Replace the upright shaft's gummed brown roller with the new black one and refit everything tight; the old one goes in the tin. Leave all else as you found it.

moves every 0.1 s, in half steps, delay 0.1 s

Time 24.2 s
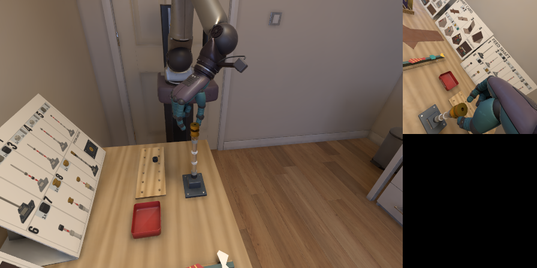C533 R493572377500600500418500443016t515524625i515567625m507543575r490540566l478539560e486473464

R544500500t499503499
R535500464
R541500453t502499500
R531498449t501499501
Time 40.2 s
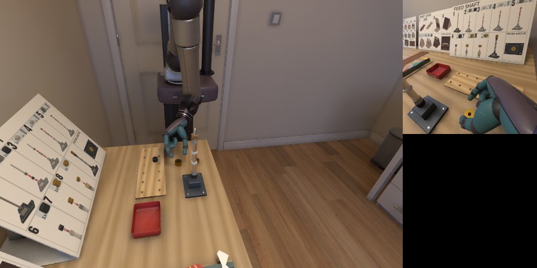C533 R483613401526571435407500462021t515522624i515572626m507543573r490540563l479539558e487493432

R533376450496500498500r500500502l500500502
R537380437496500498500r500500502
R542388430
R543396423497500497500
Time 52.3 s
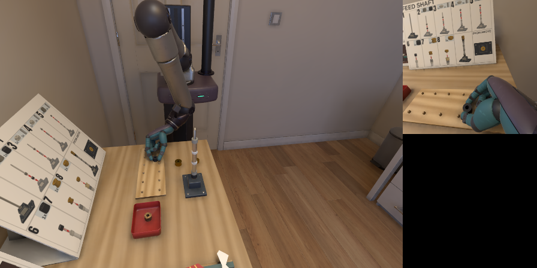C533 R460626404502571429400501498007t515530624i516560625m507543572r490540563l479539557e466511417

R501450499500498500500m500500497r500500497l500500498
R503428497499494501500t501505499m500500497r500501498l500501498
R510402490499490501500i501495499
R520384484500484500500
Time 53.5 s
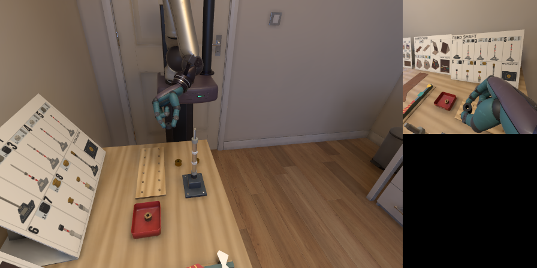C533 R480578388520571432404500471007t515530624i516561626m507544568r490541560l479541554e474470475

R588426430500480500500i501493498m500501499
R581446437499486499500t500508498i501492498m500501498r499501498l500500499
R565472450t500509498i501492498m500500497r499501498l500501498
R548494463t501510497i501491497m500500497r500501498
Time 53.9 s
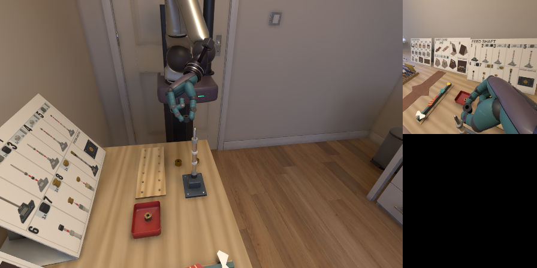C533 R495568377526571435407500463007t515530624i515560626m507544565r490542558l478541553e475470476

R526504478499498501500t501507498i501494498r500501498
Rt501505499i501496499m499500500r500501500
Rm500500502r500500501l500499501
Rr500499502
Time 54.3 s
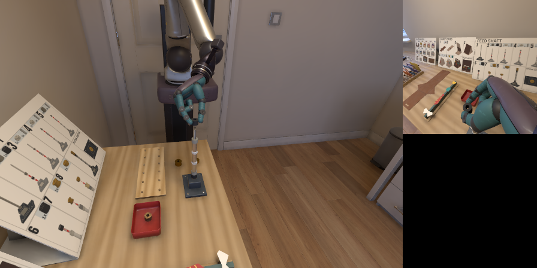C533 R497569375526571434407499462007t516530624i516561626m506544565r490543558l478541552e476471471

Rt500504499m500500502l500499502
hold
hold
hold
R497500503
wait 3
R499500501
R499502501
R499506499
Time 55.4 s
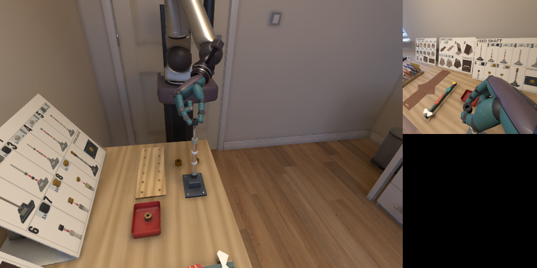C533 R497569375526571434407499462008t515530624i516561626m506544567r490541559l478540554e476471471

R499508499e492502486
R499512501
R499512501
R499514501
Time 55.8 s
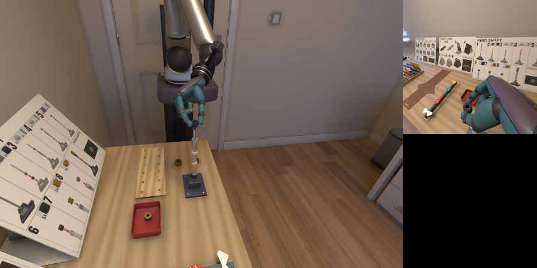C533 R497570374526571434407499462008t515530624i516561626m506544567r490541559l478540554e475471469

R499514501
R499514501
R499512501
R497514503
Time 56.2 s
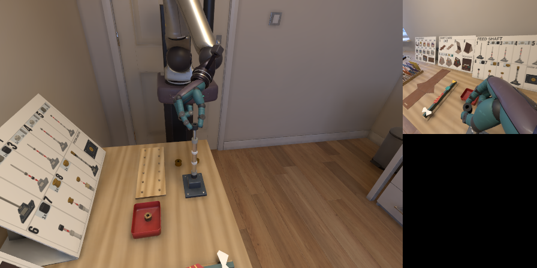C533 R497573374526571434407499462008t515530624i516561626m506544567r490541559l478540554e475472466

R499514501
R499514501
R499512501
R497512503
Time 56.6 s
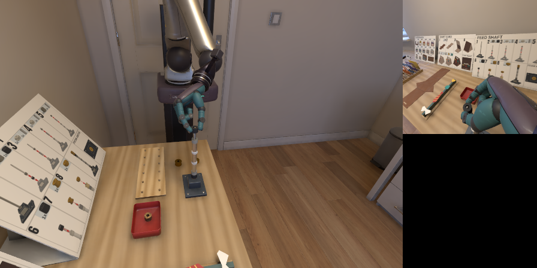C533 R497575374526571434407499462008t515530624i516561626m506544567r490541559l478540554e475473464

R497512503
R499514501
R499514501
R499514501
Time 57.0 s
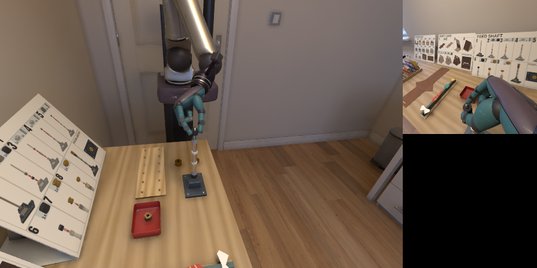C533 R497578374526571434407499462008t515530624i516560626m506544567r490541559l478540554e475474461

R499514501
R499514501
R499512501t501505499m500500501r500500501
R499510501
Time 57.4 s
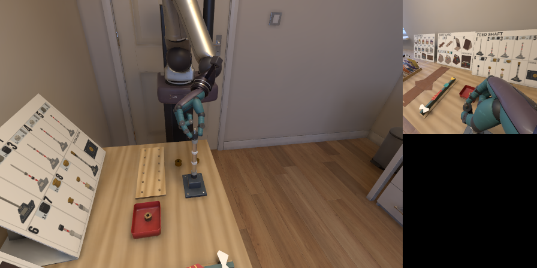C533 R497580374526571434407499462008t515530624i516560626m506544567r490541559l478540554e475475459

hold
hold
hold
R498500504t500504499i500497499
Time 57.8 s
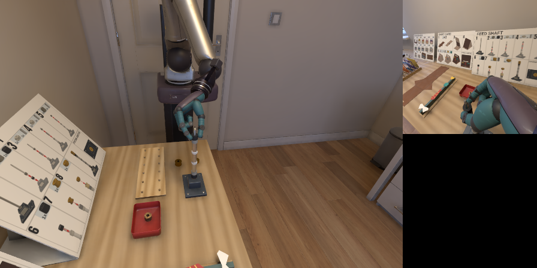C533 R497581374526571434407499462008t516530624i516560626m506544568r490541560l478540554e475475458

R497498506t500501500i500499500
R495496510t500499500i500501500
R494494514t500497500i500503500
R486496529500498500500t500495500i500505500
R478502543t499489500i499513500m500500502r500500502l500500502
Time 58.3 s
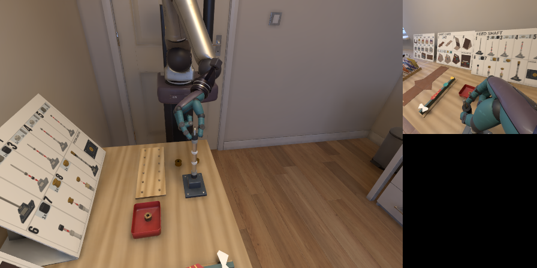C533 R497581376526571434407499462011t516528624i516562626m506544568r490541560l478540554e475474460

R466520560501494499500t499493500i499511500m500499504l501499503
R458542570501490499500i499507499
R451566576501486499500m500499503r500500502l501499503
R448582579501484501500m500500503r500500502l500500502
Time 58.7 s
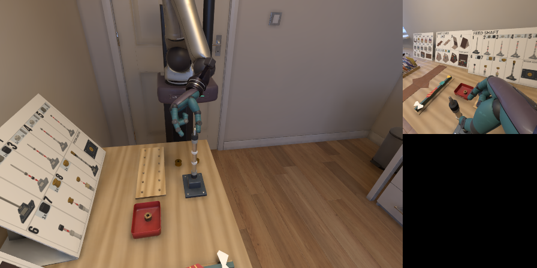C533 R492584385529571436409500459023t515520624i515574625m506543571r490541562l479539557e474473462

R448594579501482501500r500500502l500500502
R451602574501482501500r500500502
R456606569501482499500i500499500r500499501e439596354
R459608564501482499500r500499501e430624347
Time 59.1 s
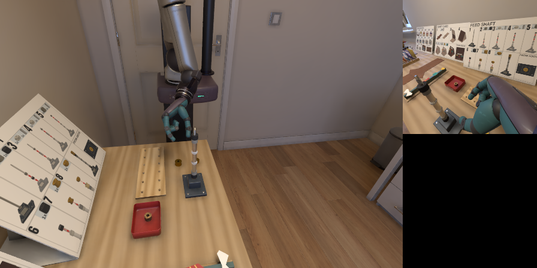C533 R484600397534572439413499450024t515520624i515574625m506543574r490541565l479539559e467482445

R466606554500484497500r500499501
R475600543500486497500
R486586526
R495568513
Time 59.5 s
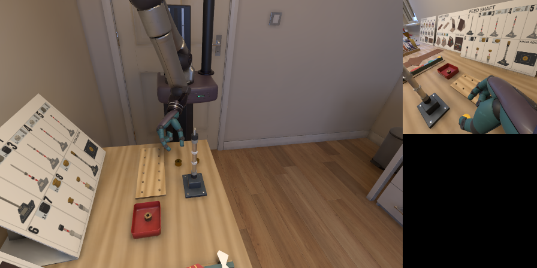C533 R479617405540572443418500443023t515520624i515573625m506543574r490540566l479539559e458505423

R500542506
R500522503
hold
hold
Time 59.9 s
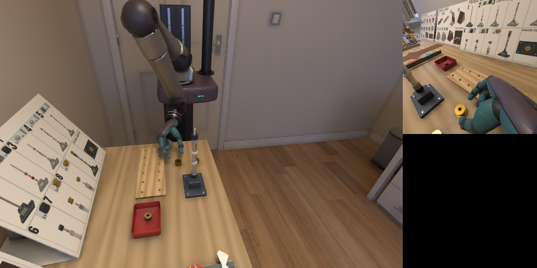C533 R478624406541572443419501442023t515520624i515573625m506543574r490540566l479539559e457513418

hold
R509508489
R515518478500500503500
R519526474
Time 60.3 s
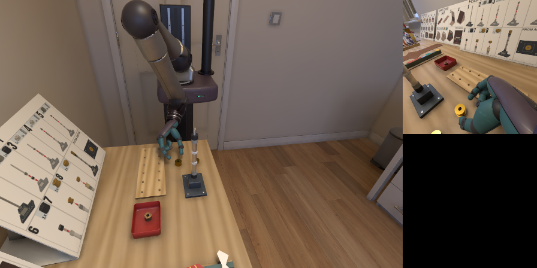C533 R479625405541572444419500442023t515520624i515573625m506543574r490540566l479539559e458514418

R515528478
R510522488
R504516493
hold
